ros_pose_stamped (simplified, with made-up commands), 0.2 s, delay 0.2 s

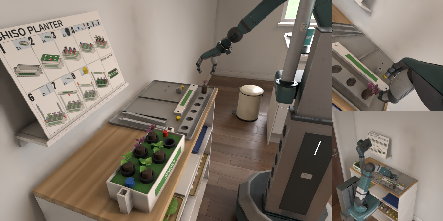R 47 557 1009, 0 9 -100, 0 100 9, 44, tips 15 17 124, 21 77 125, 4 77 125. Base. Camera -1096 350 1438, 80 32 -51, 35 -94 -4
pose: {position: {x: 0.0474, y: 0.5571, z: 1.0090}, orientation: {x: 0.002, y: 0.999, z: 0.045, w: 0.001}}
gripper: {position: 0.0444}
thumb: {thumb_x: 0.0150, thumb_y: 0.0171, thumb_z: 0.1239}
index: {index_x: 0.0214, index_y: 0.0766, index_z: 0.1251}
middle: {middle_x: 0.0038, middle_y: 0.0765, middle_z: 0.1253}
base: {forward: 0.0000, left: 0.0000, turn_left: 0.000}

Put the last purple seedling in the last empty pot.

pose: {position: {x: 0.0471, y: 0.5568, z: 0.9812}, orientation: {x: 0.002, y: 0.999, z: 0.045, w: 0.001}}
gripper: {position: 0.0443}
thumb: {thumb_x: 0.0151, thumb_y: 0.0169, thumb_z: 0.1239}
index: {index_x: 0.0213, index_y: 0.0764, index_z: 0.1249}
middle: {middle_x: 0.0039, middle_y: 0.0766, middle_z: 0.1253}
